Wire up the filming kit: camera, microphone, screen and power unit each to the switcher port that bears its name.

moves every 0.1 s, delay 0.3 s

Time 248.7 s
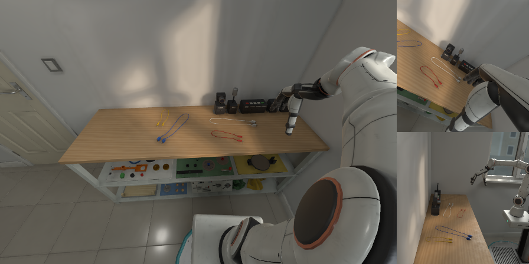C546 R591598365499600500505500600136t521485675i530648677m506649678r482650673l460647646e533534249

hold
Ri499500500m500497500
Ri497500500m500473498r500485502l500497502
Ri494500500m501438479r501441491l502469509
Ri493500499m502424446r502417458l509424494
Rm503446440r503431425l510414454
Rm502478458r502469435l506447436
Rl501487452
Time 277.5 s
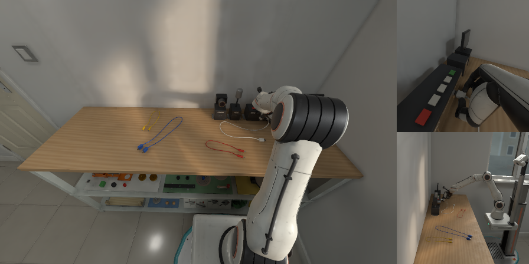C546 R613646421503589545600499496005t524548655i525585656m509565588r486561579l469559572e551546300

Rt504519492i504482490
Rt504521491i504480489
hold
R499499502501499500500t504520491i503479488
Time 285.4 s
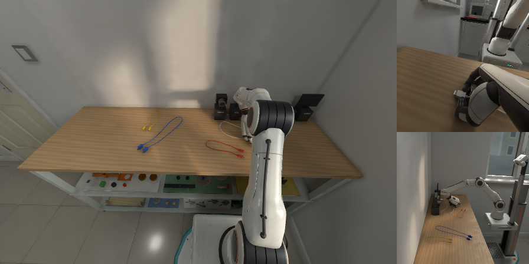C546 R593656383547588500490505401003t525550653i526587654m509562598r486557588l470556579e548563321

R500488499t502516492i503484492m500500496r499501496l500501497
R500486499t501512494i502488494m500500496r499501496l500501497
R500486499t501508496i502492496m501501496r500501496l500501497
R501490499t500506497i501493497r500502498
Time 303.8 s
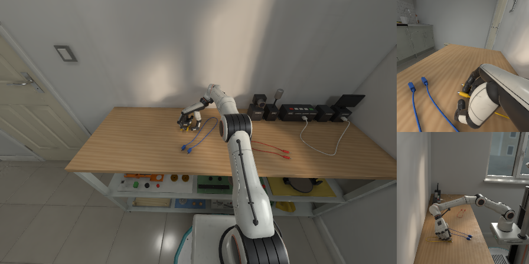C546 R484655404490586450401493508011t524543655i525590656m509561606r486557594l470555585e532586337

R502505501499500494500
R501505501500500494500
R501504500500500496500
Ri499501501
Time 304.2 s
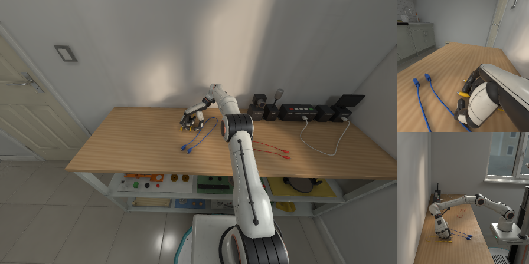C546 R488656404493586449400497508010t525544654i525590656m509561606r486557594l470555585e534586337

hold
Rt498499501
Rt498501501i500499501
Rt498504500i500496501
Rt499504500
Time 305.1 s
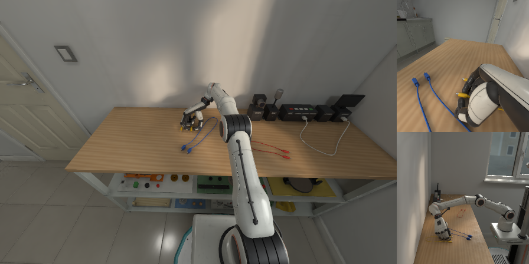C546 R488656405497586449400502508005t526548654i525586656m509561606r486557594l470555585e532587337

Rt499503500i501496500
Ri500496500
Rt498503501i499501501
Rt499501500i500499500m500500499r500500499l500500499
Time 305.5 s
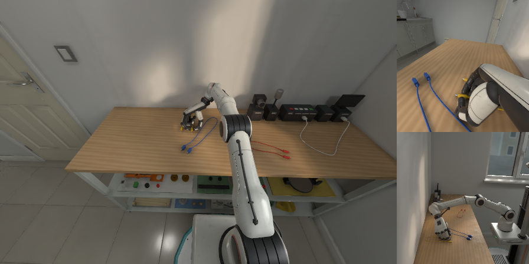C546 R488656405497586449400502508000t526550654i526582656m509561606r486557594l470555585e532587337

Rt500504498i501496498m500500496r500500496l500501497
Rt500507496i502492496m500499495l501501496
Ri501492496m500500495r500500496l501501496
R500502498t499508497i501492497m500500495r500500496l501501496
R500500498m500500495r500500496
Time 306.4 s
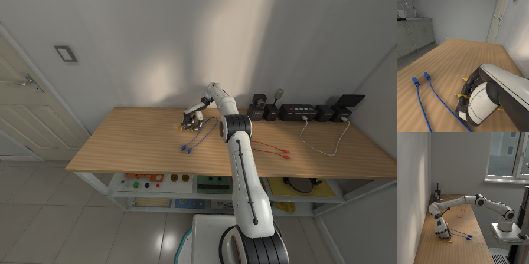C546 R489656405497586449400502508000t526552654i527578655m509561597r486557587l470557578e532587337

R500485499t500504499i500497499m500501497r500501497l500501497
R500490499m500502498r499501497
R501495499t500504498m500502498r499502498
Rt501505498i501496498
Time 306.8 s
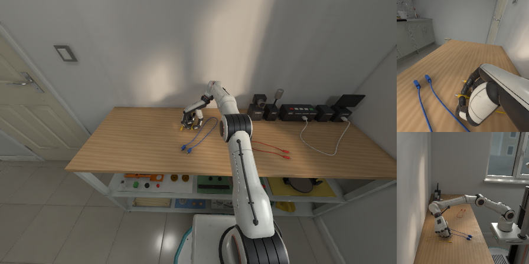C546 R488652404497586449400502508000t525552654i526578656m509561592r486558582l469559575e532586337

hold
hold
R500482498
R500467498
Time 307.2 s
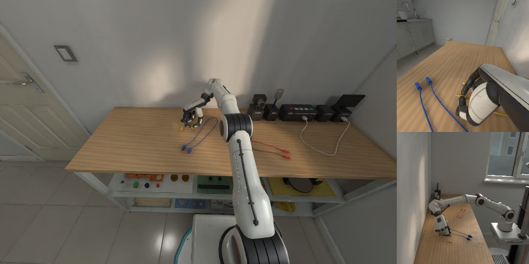C546 R488649404497586449400502508000t525552654i526579656m509564589r485560580l469559573e532585337

R501473499i500495498
R501492499t501506497i501494497
Rt500507497i501493497
Rt500504498i501496498r500501499
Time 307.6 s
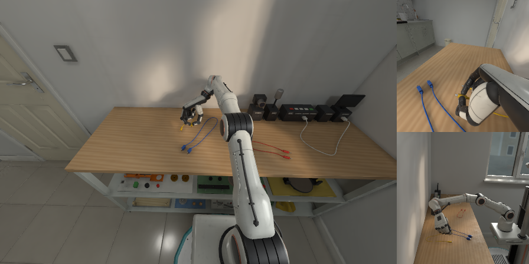C546 R488643404497586449400502508000t525553655i526579656m509564589r485560580l469559573e532584336

hold
R501499499 B500499500
B498493500
B495483500
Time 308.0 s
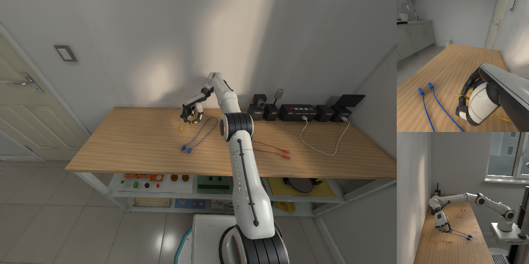C546 R488641404497586449400502508000t525552655i526579657m509564589r485560580l469559573e532584336

B491470500
B488459500
B486451500
B484444499
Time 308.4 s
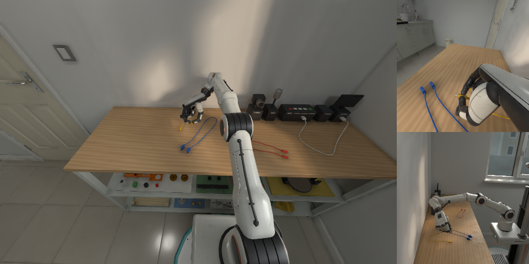C546 R489641404498586448400502508000t525552655i526579657m509564589r486561579l469559572e533584336

B483441499
B483440500
B484441500
B485446500
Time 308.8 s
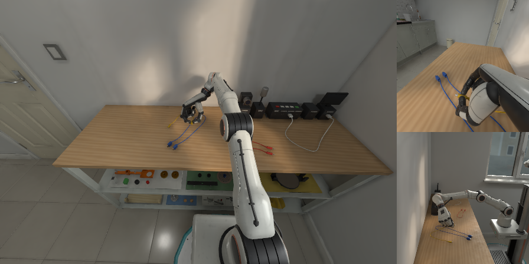C546 R489641404498586449400502508000t525552655i526579657m509564589r486561579l469559572e533584336

B486453499
B489462499
B492473500
B496486500
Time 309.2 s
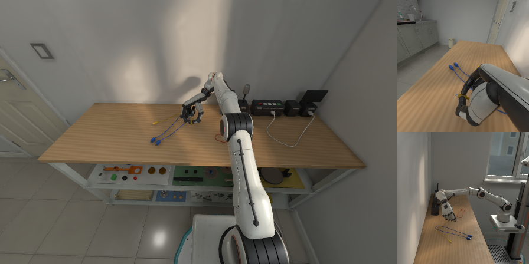C546 R488641404497586449400502508000t525552655i526579657m509564589r486561579l469559572e532584336

hold
hold
R500499499500499499500
hold
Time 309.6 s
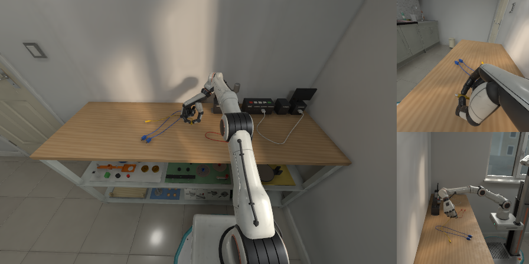C546 R488641405497586449400501508000t525552655i526579657m509564589r486561579l469559572e532584336

hold
hold
R512499501498506494500
R524499504497513488500
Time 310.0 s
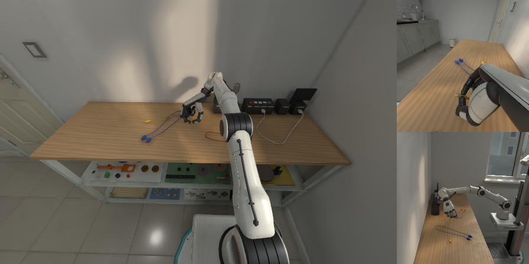C546 R489641404498586449400502508000t525552655i526579657m509564589r486561579l469559572e532585336

R533499505496517485500t501505498
R537499505496519484500t502506497i501495497
R538500506496521484500t502507497i501494497
R540499507497522483500t501508496i501493496
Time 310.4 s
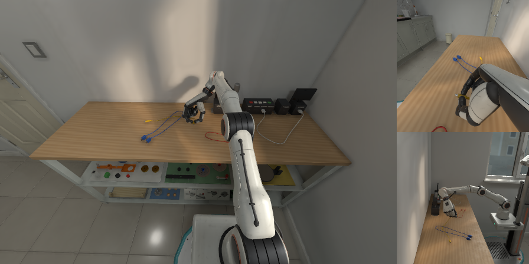C546 R494641405501584446402512517000t525552655i526579657m509564589r486561579l469559572e534582335

R539499506498521484500t501509496i501492496
R539499506498522484500t501510496i501491496
R540499506499523484500
R541499506500522485500
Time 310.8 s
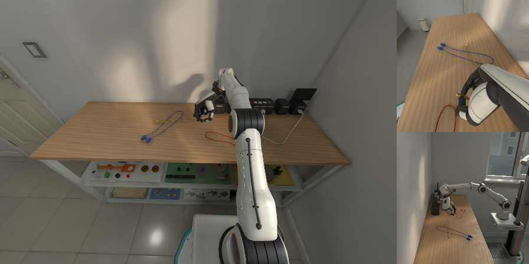C546 R510641408503580439418536544000t526553655i526579656m509564589r486561579l469559572e539576332

R541498505500523486500t502510495i502491495
R541499505501524486500
R542499505502524486500
R542498505502523487500
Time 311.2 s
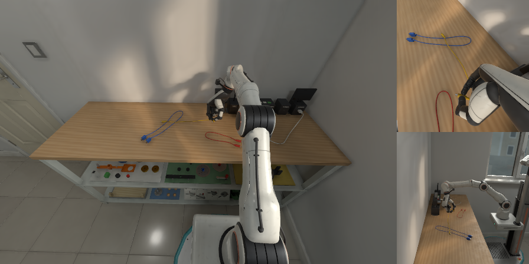C546 R527641411499577436448554566000t526553655i526579657m509564589r486561579l469559572e543571328

R542498505503524487500
R542498505504524487500
R543497505505524488500
R544498504506524489500
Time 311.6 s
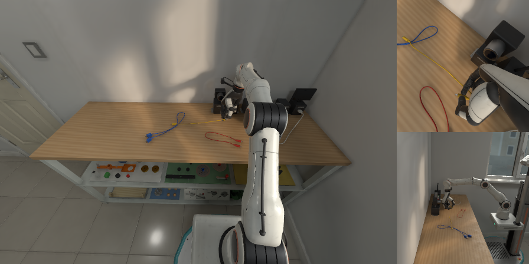C546 R545641413490579439486560579000t526553655i526579657m509564589r486561579l469559572e548566324

R544498504506524489500
R544498504507524489500
R545498504508524489500
R546498503509524490500
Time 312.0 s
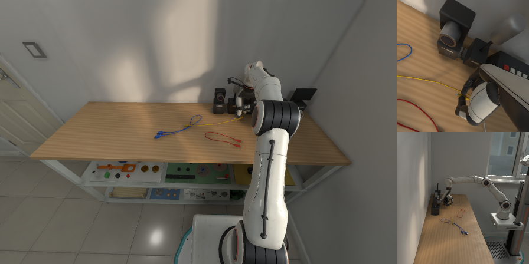C546 R563641416483584449527554580000t526553655i526579657m509564589r486561579l469559572e551561319

R546498504510524490500
R547499504511524490500
R547499503512523491500
R549499503513523492500
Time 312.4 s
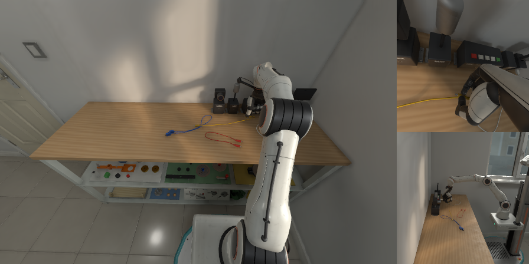C546 R582641419479592466562539568000t526553655i526579657m509564589r486561579l469559572e554558315

R549500503514523493500
R550502504515523493500
R552503504516522493500
R551505504517521494500
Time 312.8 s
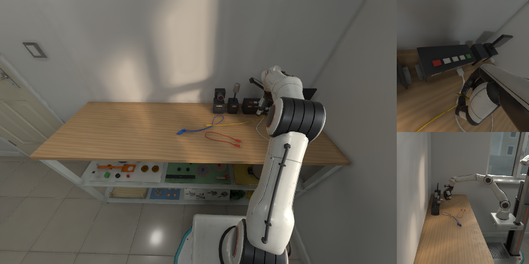C546 R604641422482598490586521546000t526553655i526579657m509564589r486561579l469559572e557556311

R552506504518521496500
R551507505518520497500
R546506507517517497500
R539505510516514497500
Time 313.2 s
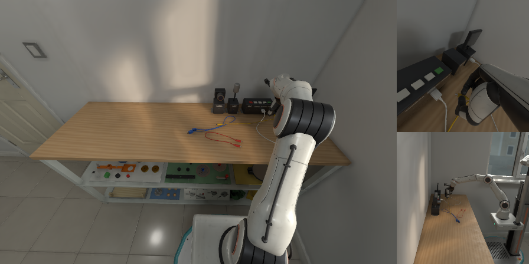C546 R627642426491598518598506518000t526553655i526579657m509564589r486561579l469559572e561556310

R525504516513509497500
R513503520509504498500
R504501515505501498500
hold
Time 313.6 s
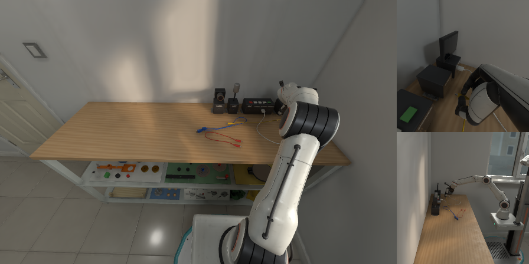C546 R647645430501591542600502493000t526553655i526579657m509564589r486561579l469559572e567560312

R499498501t500508496i501492496
Rt500505497i501495497
Rt500504498i501496498
hold
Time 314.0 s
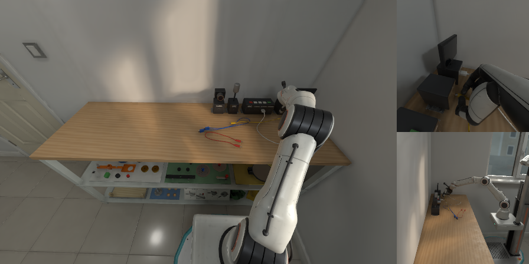C546 R651645436504587550599501490000t526553655i526579657m509564589r486561579l469559572e569564315

hold
Ri500496498
hold
R498499499
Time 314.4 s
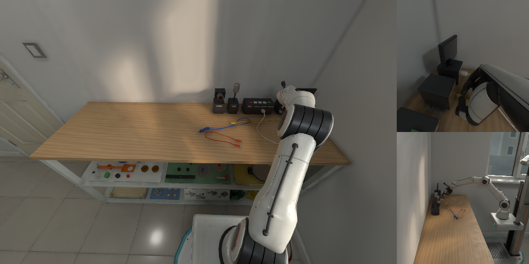C546 R651645437505587550599500490000t526553655i526579657m509564589r486561579l469559572e569564315

hold
hold
hold
R500498501497497500500
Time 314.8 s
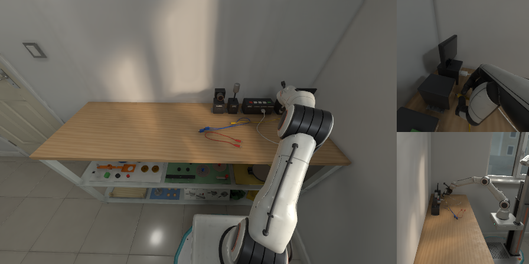C546 R651645437505587550599500490000t526553655i526579657m509564589r486561579l469559572e569564315

R500498503495493500500
R500498503
R500498502499498500500
R500498502
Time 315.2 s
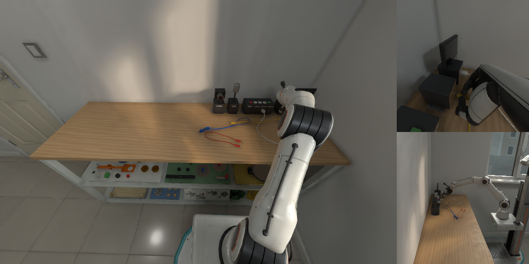C546 R651645437504587548600500492000t526553655i526579657m509564589r486561579l469559572e569564315

R500499503
R500499503
R499499503
hold
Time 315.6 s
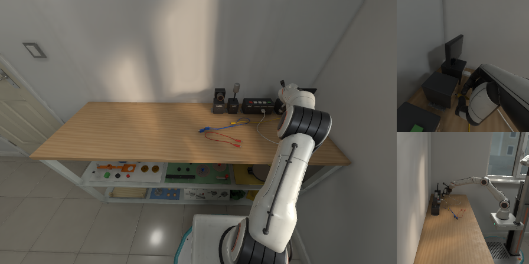C546 R651645438502589545600500496000t526553655i526579657m509564589r486561579l469559572e570566316

Rt501506497i501494497
R499498501t501507497
Rt501508496i501493496
Rt502509496i502492496
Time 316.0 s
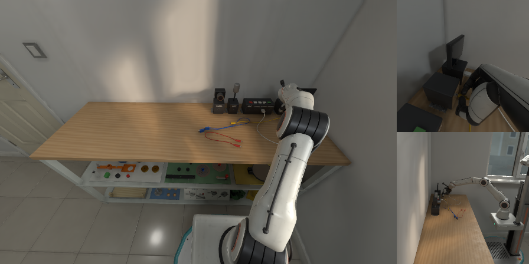C546 R651645439501589545600500496000t525553655i526579657m509564589r486561579l469559572e570567317

Rt502510495i502491495
Rt502512494i502488494r500501500
R499497502499499500500t503519490i503482489m500500501r500500501
R500497502499498500500t504521488i505480487
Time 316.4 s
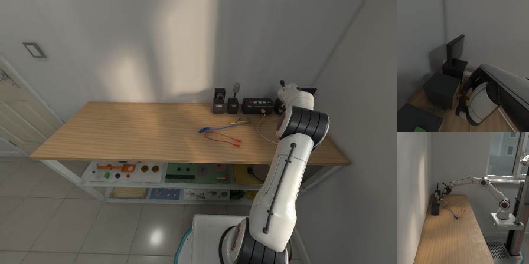C546 R651645440502589545600500496000t525553655i526579657m509564589r486561579l469559572e570567317

R499496504t504522488i504479487
R498496505500501500500i503478486m500500499r499501499
R498497505
R498497506500501500500
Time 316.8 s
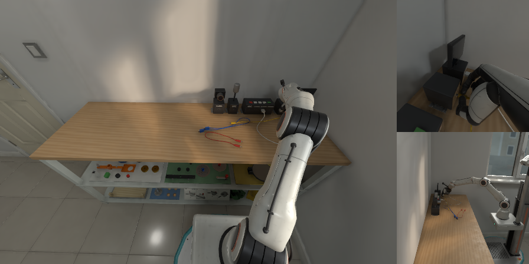C546 R651645440501590545600500498000t525554654i528579657m509564590r486561580l469559573e571567318

R498497507
R498497508
R499497508
R499496507
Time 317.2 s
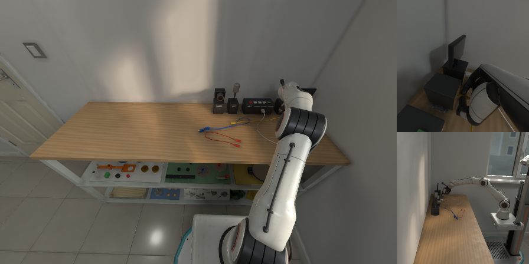C546 R651645441501590544600501496000t523554654i526579657m509564589r485561580l469559572e571569319

Rt505521488
hold
R499497503501498499500
R499497500501497499500
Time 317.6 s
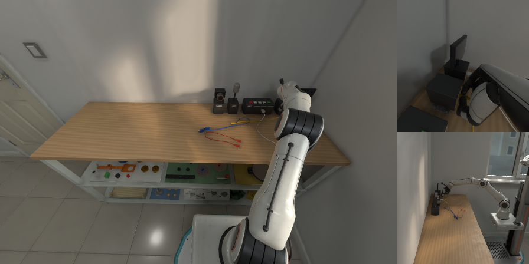C546 R651645442501590544600501495000t522554654i526579657m509564589r485561580l469559572e571571321

hold
hold
R499497501
hold
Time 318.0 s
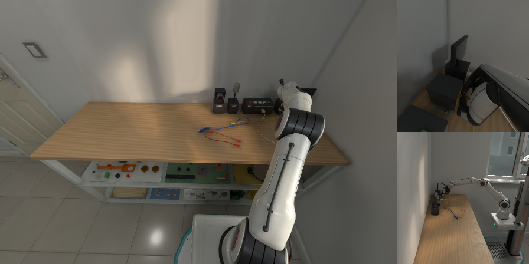C546 R651645442501590544600500497000t522554654i526579657m509564589r485561580l469559572e571570319

hold
Rt502511495i502488494
Rt499500500i500499500
Rt500499500i500501500
Rt500498500i500502500
Rt501498500i500503500
Rt501497500i500503500
Rt501494500i499508500m500499506r500497504l501498503
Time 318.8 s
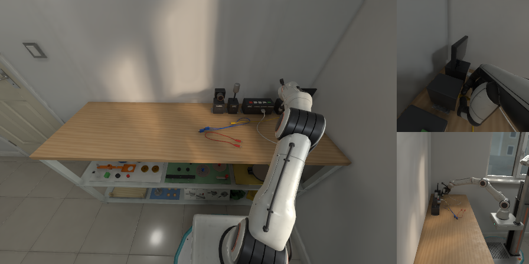C546 R651645442501590545600500498000t521553655i526579658m509564589r485561580l469559572e571569319

Rt502496500i499509500m500499508r500498504l501497505
Rm500499508r500497509l501497508
Ri499504499m499500509r500500506
Rm499500508r500499503l500500504
